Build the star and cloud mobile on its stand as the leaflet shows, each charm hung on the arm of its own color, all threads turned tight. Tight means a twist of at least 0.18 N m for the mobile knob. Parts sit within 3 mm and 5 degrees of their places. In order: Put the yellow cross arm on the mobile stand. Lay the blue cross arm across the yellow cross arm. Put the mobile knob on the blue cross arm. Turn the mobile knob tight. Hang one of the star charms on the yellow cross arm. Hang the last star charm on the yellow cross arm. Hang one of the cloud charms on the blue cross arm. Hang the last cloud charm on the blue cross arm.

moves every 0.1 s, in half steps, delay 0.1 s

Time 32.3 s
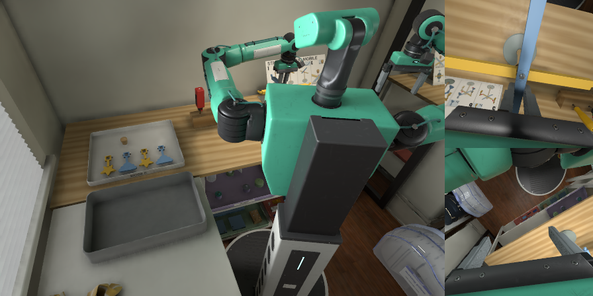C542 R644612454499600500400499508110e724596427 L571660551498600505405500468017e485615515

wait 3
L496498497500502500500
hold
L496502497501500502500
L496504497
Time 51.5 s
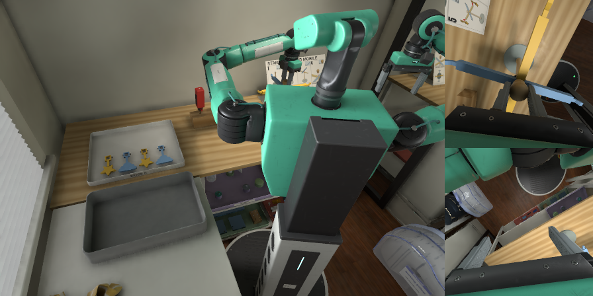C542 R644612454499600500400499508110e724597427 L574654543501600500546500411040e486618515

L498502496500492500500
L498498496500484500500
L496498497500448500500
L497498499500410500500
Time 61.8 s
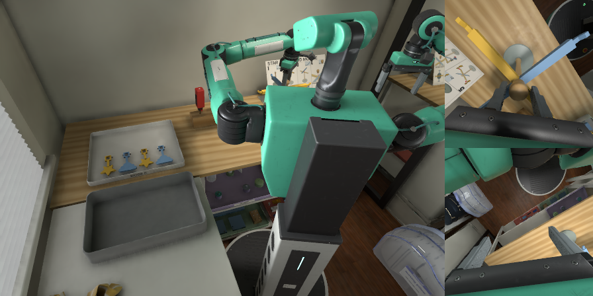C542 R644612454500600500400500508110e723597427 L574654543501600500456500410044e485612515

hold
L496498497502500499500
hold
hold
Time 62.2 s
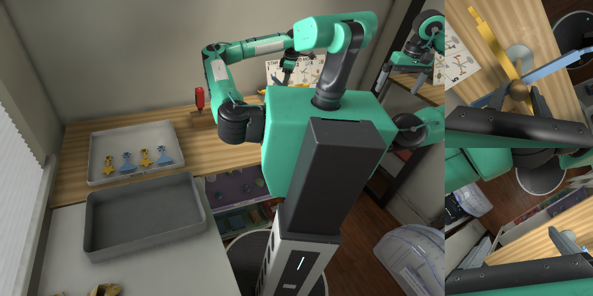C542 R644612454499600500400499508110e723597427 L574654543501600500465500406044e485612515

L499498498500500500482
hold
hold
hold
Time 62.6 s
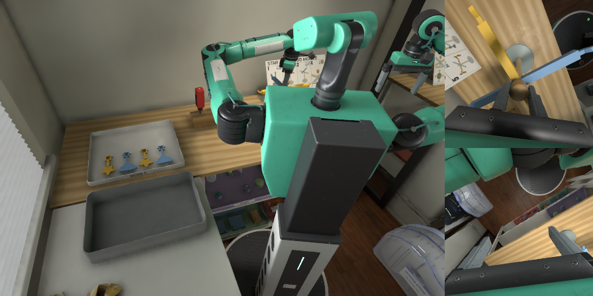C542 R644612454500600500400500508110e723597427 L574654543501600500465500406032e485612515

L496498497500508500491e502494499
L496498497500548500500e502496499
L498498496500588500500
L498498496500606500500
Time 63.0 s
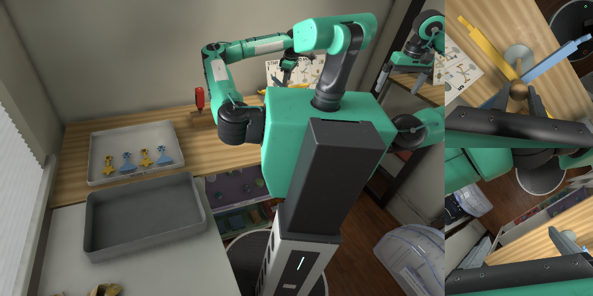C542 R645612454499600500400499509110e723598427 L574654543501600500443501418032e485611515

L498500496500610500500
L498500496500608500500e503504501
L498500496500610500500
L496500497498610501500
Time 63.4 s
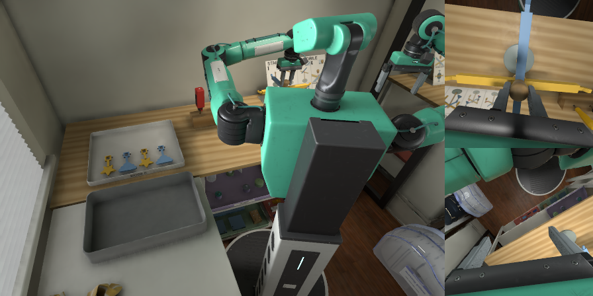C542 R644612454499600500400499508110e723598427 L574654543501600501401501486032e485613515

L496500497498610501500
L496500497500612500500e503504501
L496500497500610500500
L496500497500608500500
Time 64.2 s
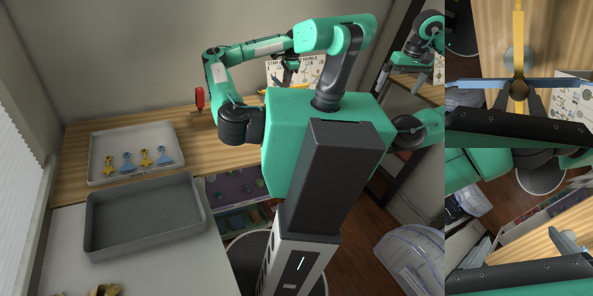C542 R644612454499600500400499508110e723598427 L574654543501600501497499600032e486616515

L496500497498610501500
L496500497500610500500e500502500
L496502497500610500500
L496502497498610501500
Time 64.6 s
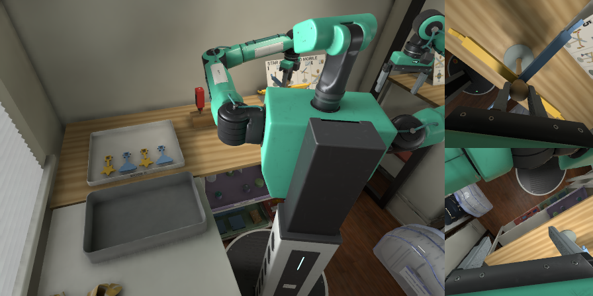C542 R644612454499600500400499508110e723598427 L574654543501600501572499570032e486617515

L496502497498612501500
L496502497500612500500e503502501
L496502497500610500500
L496502497500610500500
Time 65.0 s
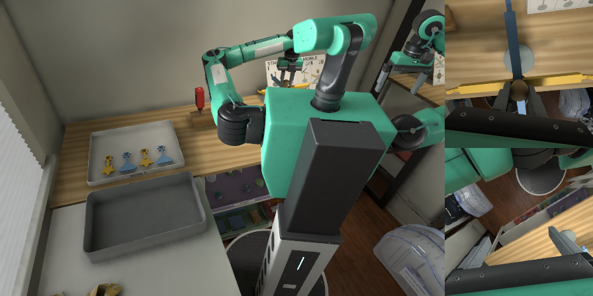C542 R644612454499600500400499508110e723598427 L574654543501600500600499493032e486618515

L496502497500610500500
L496502497500610500500e503500501
L496502497500602500500
L496502497500562500500
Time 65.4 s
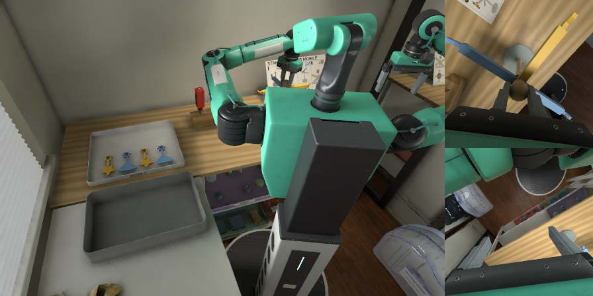C542 R644612454499600500400499508110e723598427 L574654543501600501562500422032e486618515

L496502497498522501500
hold
L496502497500500500500
hold
L497498499
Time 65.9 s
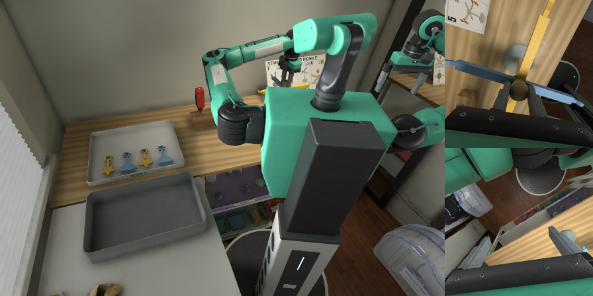C542 R644612454499600500400499508110e723598427 L574654543501600500546500411032e486619515

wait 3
L496500497500498500512
L496502497500496500500
L498502496500494500500
L499498498500484500500
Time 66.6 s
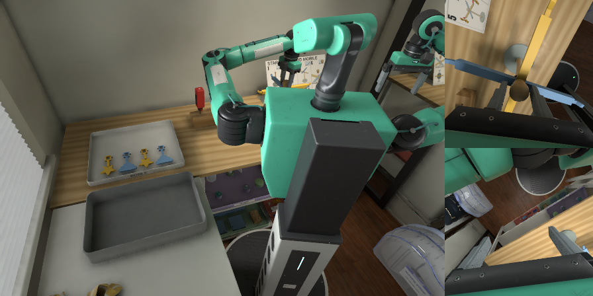C542 R644612454499600500400499508110e723598427 L574655543501600500548500412044e486619515

L499498498500448500500
L498498496500410500500
L498498496500394500500e500498500
L497498499500392500500
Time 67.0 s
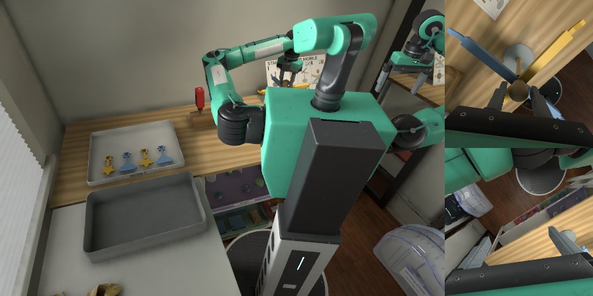C542 R644612454499600500400499508110e723598427 L574655543501600500583499445044e486619515

L497498499500392500500e500496500
L496498497500390500500
L498498496501392502500
L498500496501392502500e502492499
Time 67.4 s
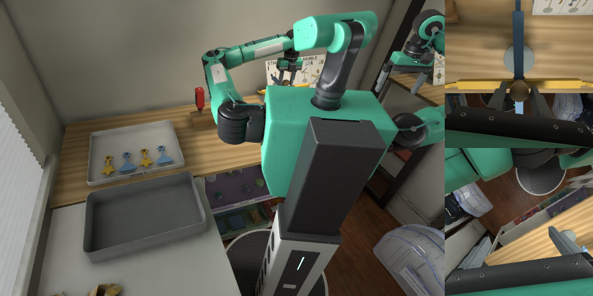C542 R644612454499600500400499508110e723597427 L574655543501600500597499524044e486618515

L499498498500392500500
L497496499502390499500
L497496499500392500500
L496498497500392500500e503496501
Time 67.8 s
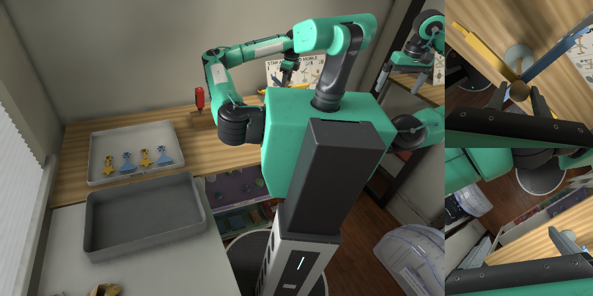C542 R644612454499600500400499509110e723598427 L574655543501600500548499588044e486617515

L498498496500392500500
L499498498500392500500e502490499
L499500498500392500500
L496498497500392500500
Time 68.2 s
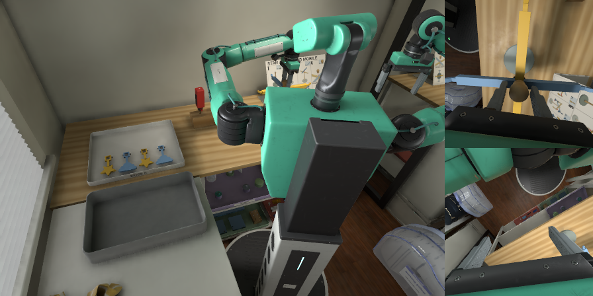C542 R644613454499600500400499508110e723598427 L574655543501600500468500595044e486616515

L496496497500392500500
L497496499500392500500e502490499
L499498498500392500500
L498498496500392500500
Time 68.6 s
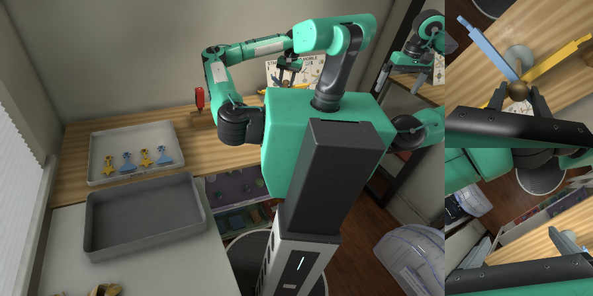C542 R644612454500600500400500508110e723598427 L574654543501600500409501540044e485614515

L498498496500392500500
L497498499500392500500e503494501
L497498499500392500500
L496498497500390500500
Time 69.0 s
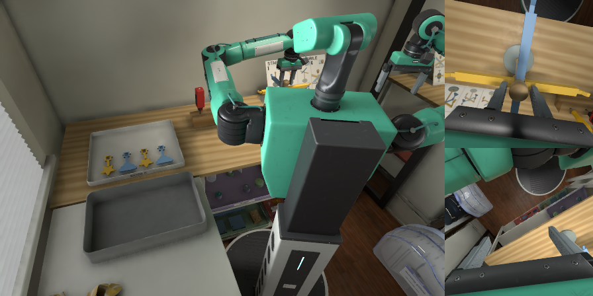C542 R644612454500600500400500508110e723598427 L574654543501600500408501461044e485613515

L498500496500392500500e499494498
L499498498500400500500
L497496499502438499500
L496498497502476499500
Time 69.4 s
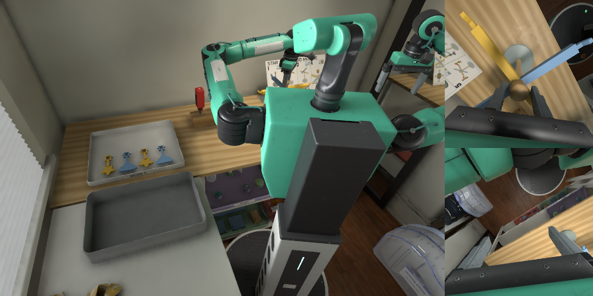C542 R644612454499600500400499509110e723598427 L574654543501600500461500408044e485612515

L496498497500496500500
hold
L499498498500502500482
hold
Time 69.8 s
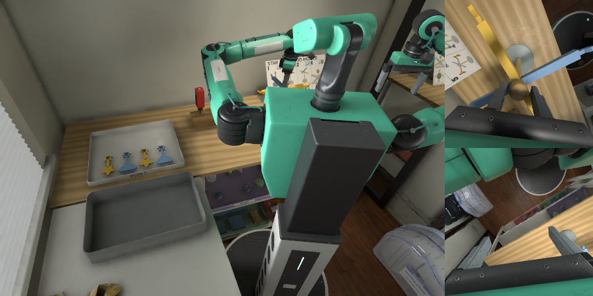C542 R644612454499600500400500508110e723598427 L574654543501600500465500406041e485612515

hold
hold
L498498496500508500492
L498498496500546500500
L498498496500588500500e503504501
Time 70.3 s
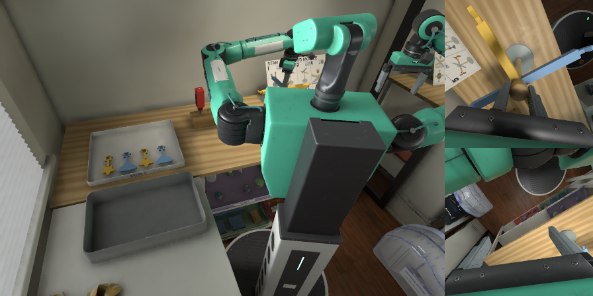C542 R644612454499600500400500508110e723598427 L574654543501600500462500407032e485612515

L498500496500606500500
L498500496500608500500
L498500496500610500500e503506501
L498500496499610498500
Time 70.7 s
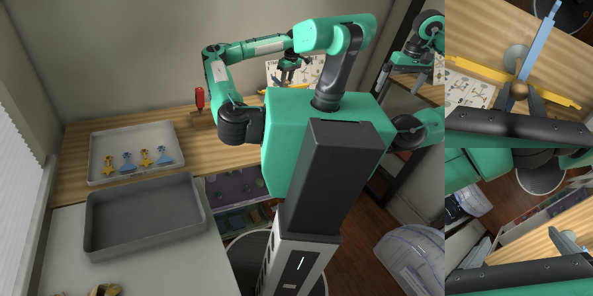C542 R644612454499600500400499508110e723598427 L574654543500600500410501457032e485613515

L498500496499610498500
L497500495500610500500
L495500496500608500500e501508502
L495500496499608498500
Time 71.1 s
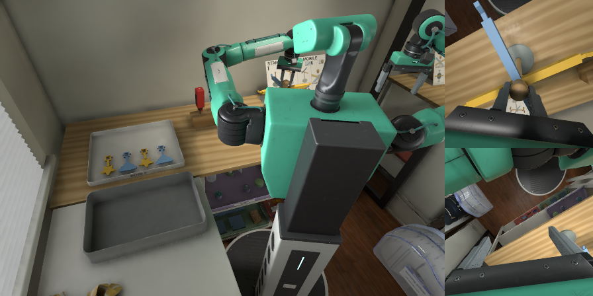C542 R644612454499600500400499509110e723598427 L574654543501600501408500539032e486615515

L495500496497610499500e503504501
L495500496498610501500
L495500496498610501500
L496500497500610500500
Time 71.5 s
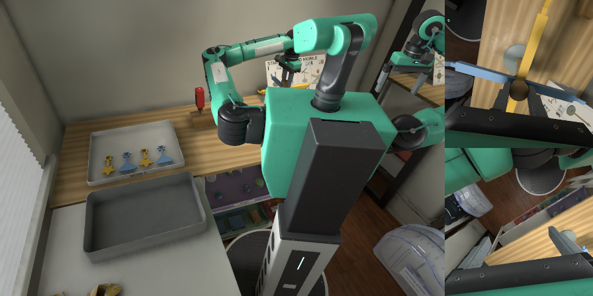C542 R645612454499600500400499509110e723598427 L574654543501600500466500594032e486616515

L496500497500608500500e503502501
L496502497498610501500
L495502498498610501500
L495502498498610501500
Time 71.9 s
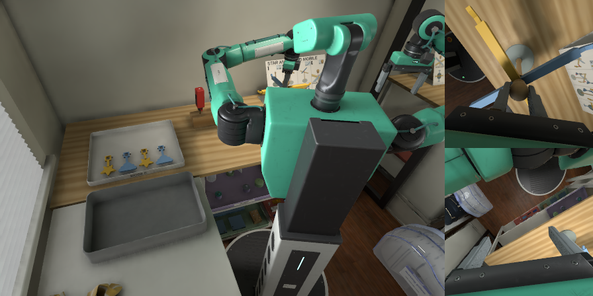C542 R644612454499600500400500508110e723598427 L574655543501600501547499588032e486617515

L495502498500610500500e500502500
L495502498500610500500
L496502497498610501500
L497502499500610500500
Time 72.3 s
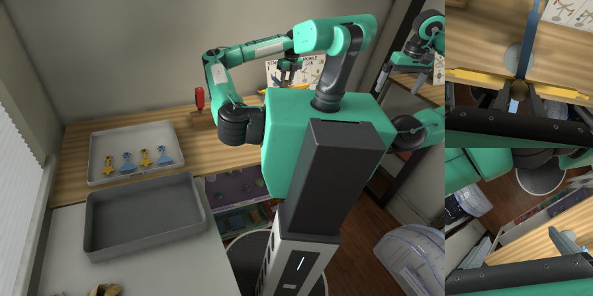C542 R644612454499600500400499509110e723598427 L574655543501600501597499524032e486618515

L497502499500610500500e503502501
L497502499500610500500
L497502499500610500500
L497502499500602500500
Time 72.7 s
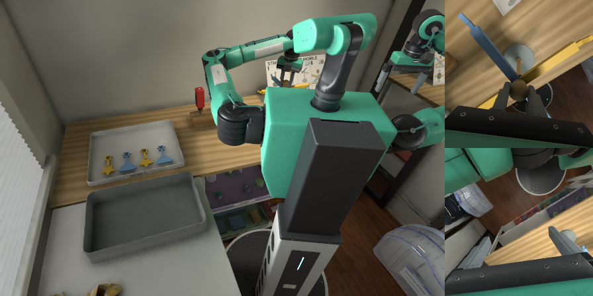C542 R644612454500600500400500508110e723598427 L574655543501600500583500444032e486618515

L497502499500564500500
hold
hold
L499502498500500500500
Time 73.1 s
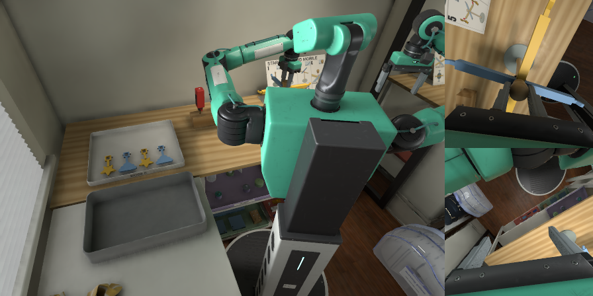C542 R644612454499600500400499508110e723598427 L574655543501600500546500411032e486619515

hold
L497498499
hold
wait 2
L499500498500498500512
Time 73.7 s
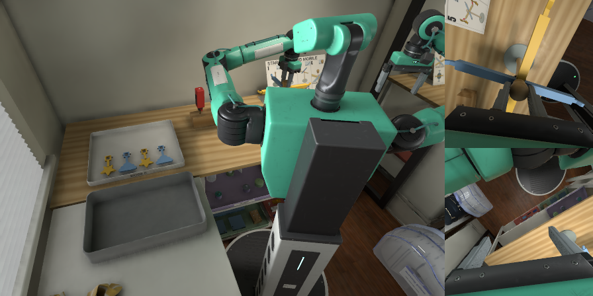C542 R644612454499600500400499508110e723598427 L574655543501600500546500411032e486619515

L499502498500496500500
L498502496500494500500
L496498497500484500500
L496496497500448500500
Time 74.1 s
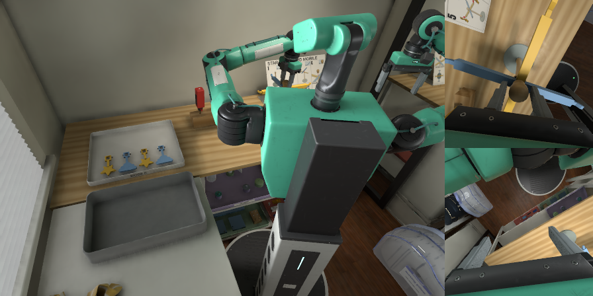C542 R644612454499600500400499508110e723598427 L574655543500600500550500413044e486620516

L497498499500412500500
L499498498500398500500e503498501
L499498498502394499500
L496498497502394499500
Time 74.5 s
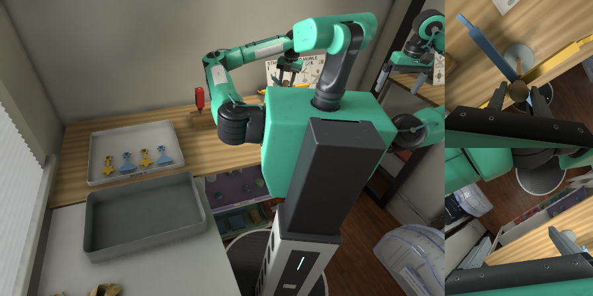C542 R644612454500600500400500508110e723598427 L574655543501600500592499461044e487620516

L496500497500394500500e500498500
L497498499500394500500
L499496498500396500500
L498498496500394500500e502492499
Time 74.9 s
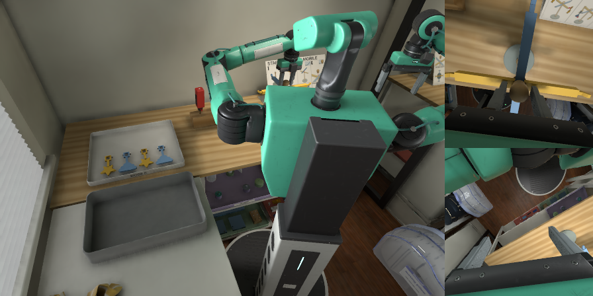C542 R644612454499600500400500508110e723597427 L574655543501600500592499539044e486619515

L498498496501394502500
L496498497500394500500
L499496498500394500500
L496498497500394500500
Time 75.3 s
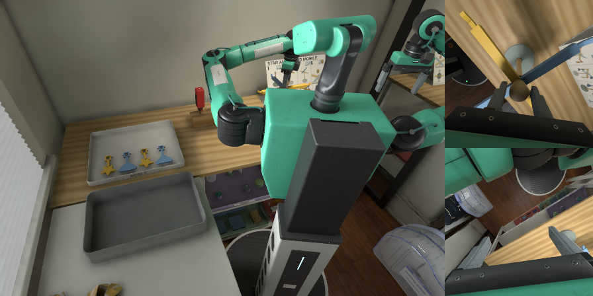C542 R644612454499600500400499509110e723598428 L574655543501600500535499594044e486618515

L498498496500396500500e503494501
L497498499500394500500
L497498499500394500500
L498500496500394500500
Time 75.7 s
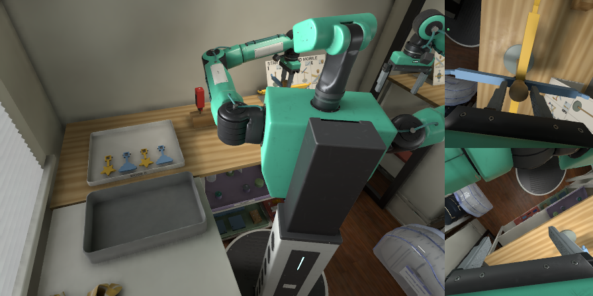C542 R644612454500600500400500508110e723598427 L574655543501600500457500590044e486617515

L499498498500394500500e503496501
L499498498500394500500
L496498497500394500500e499490498
L496498497500396500500
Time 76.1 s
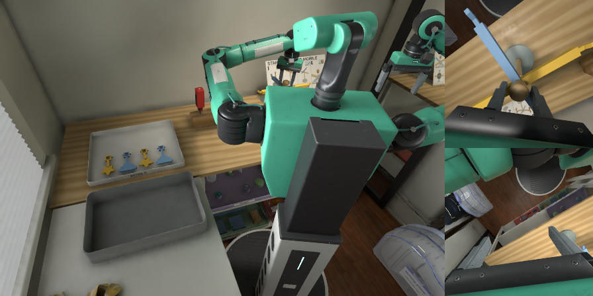C542 R644612454500600500400500508110e723597427 L574655543501600500405501531044e486617515

L497496499500396500500
L499496498500394500500
L498498496500400500500
L496498497502440499500
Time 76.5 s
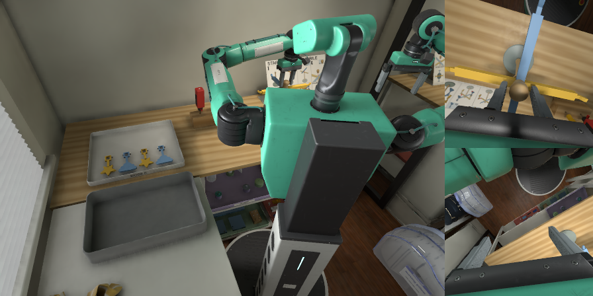C542 R644612454499600500400499508110e723598427 L574655543501600500411500454044e486616515

L496498497502480499500
hold
hold
L499498498500500500482
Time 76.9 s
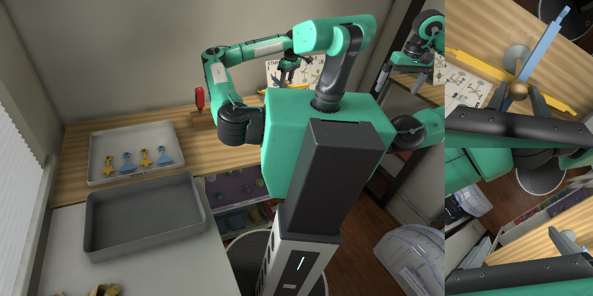C542 R644612454499600500400500508110e723598427 L574655543501600500421501439044e485616515

hold
hold
hold
L496498497500508500500e503494501
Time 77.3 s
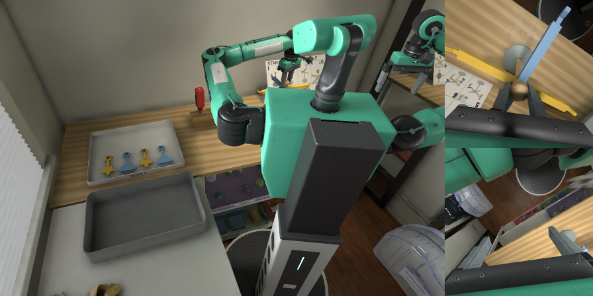C542 R644612454499600500400499508110e723598427 L574655543501600500421501439032e485616515

L496500497500542500492e503496501
L496500497500580500500
L496500497500596500500
L496500497500598500500
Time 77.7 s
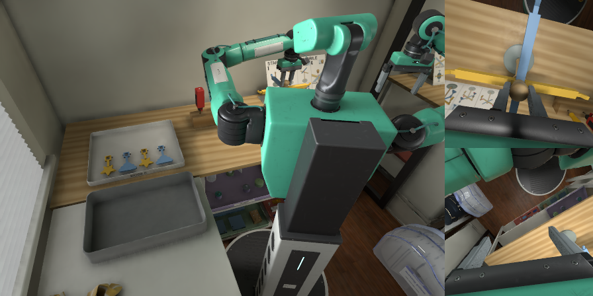C542 R645612454499600500400499509110e723598427 L574655543501600500403501475032e485615515

L496500497500600500500e503502501
L496500497500600500500
L496500497500600500500
L496500497500598500500
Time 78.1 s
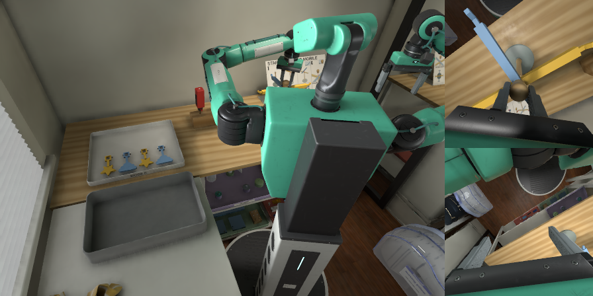C542 R644612454499600500400499508110e723598427 L574655543501600500413501549032e486616515

L496500497500598500500e503504501
L496500497500600500500
L496500497500600500500
L496500497500600500500
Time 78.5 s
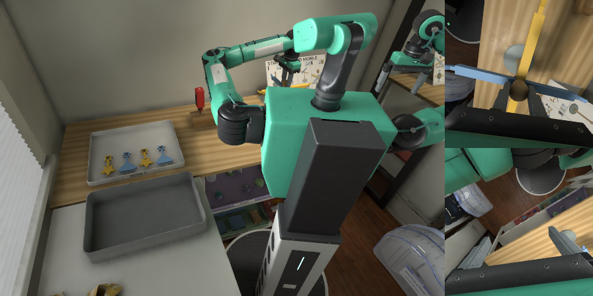C542 R644612454499600500400499508110e723598427 L574655543501600500469500595032e486617515

L496500497500600500500e503502501
L496502497500600500500
L496502497500598500500
L496502497498598501500
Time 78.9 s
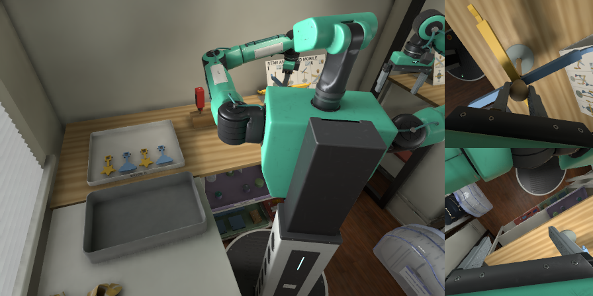C542 R644612454499600500400499508110e723598427 L574655543501600500543499590032e486618515

L496502497498600501500e504498500
L496502497500598500500
L496502497500584500500
L496502497500570500500
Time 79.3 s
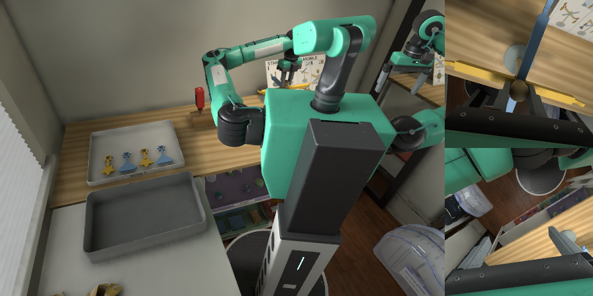C542 R645612454499600500400499508110e723599428 L574655543501600500592499538032e486619515

L496502497500556500500
L496502497500546500500
L496502497500538500500
L496502497500530500500
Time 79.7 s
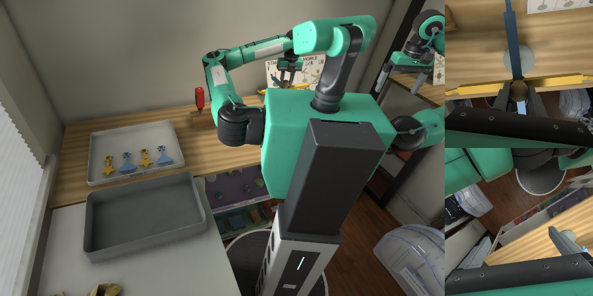C542 R644612454499600500400499508110e723598428 L574655543501600500600499500033e486620515

L496502497500518500500
hold
hold
L497498499500500500500
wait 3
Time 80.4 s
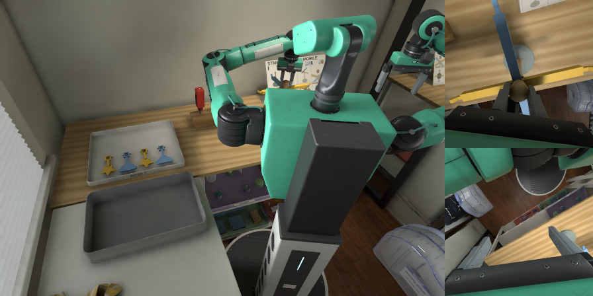C542 R644612454499600500400499508110e723598428 L574655543501600500599499490032e486620515

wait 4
L497498499500500500519
hold
L498500496e500490500
L497500495500502500500e500490500
Le499492498
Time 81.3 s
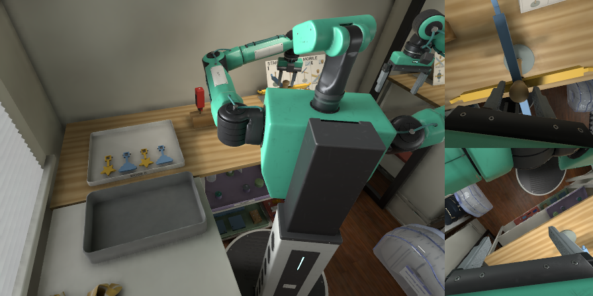C542 R644612454500600500400500508110e723598427 L574655543501600500599499490051e486619515

hold
Le502488499
L499496498
hold
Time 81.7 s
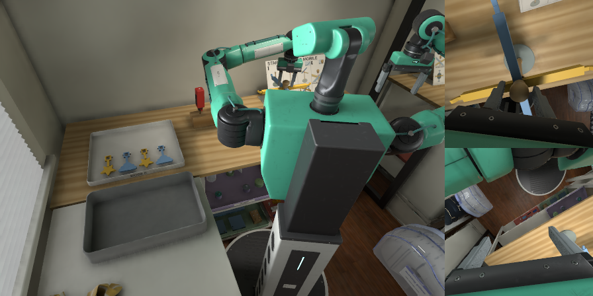C542 R644612454499600500400499508110e723599428 L574655543501600500599499489051e486617515

L499492498
L497480499500498500500
L492468498502492499500
L481460494502484499500
